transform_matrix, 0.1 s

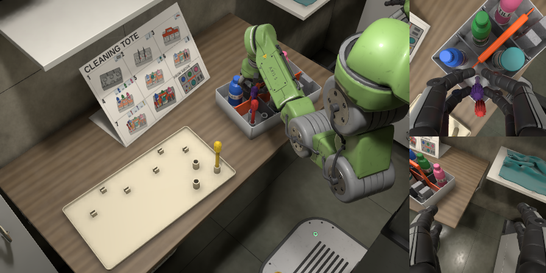R 326 -489 259, 73 16 -67, 36 -92 18, 126, tips 18 -74 147, 18 74 147, -18 74 147, -18 -74 147. L 482 -44 164, 15 -23 -96, -84 -54 -1, 8, tips 18 12 145, 18 -12 144, -18 -17 146, -18 16 146. Base. Camera -79 778 1204, 41 -43 -80, -73 -68 -1
right matrix: 0.584 0.360 0.727 0.326 0.372 -0.915 0.155 -0.489 0.721 0.180 -0.669 0.259; gripper: 0.126; thumb: 0.018 -0.074 0.147; index: 0.018 0.074 0.147; middle: -0.018 0.074 0.147; ring: -0.018 -0.074 0.147
left matrix: 0.517 -0.842 0.153 0.482 -0.811 -0.540 -0.226 -0.044 0.273 -0.007 -0.962 0.164; gripper: 0.008; thumb: 0.018 0.012 0.145; index: 0.018 -0.012 0.144; middle: -0.018 -0.017 0.146; ring: -0.018 0.016 0.146
base: 0.000 0.000 0.000

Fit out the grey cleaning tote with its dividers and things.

right matrix: 0.584 0.360 0.727 0.326 0.373 -0.915 0.154 -0.489 0.721 0.181 -0.669 0.259
left matrix: 0.517 -0.842 0.154 0.482 -0.811 -0.539 -0.227 -0.044 0.274 -0.007 -0.962 0.158; thumb: 0.018 0.013 0.145; middle: -0.018 -0.011 0.144; ring: -0.018 0.010 0.144
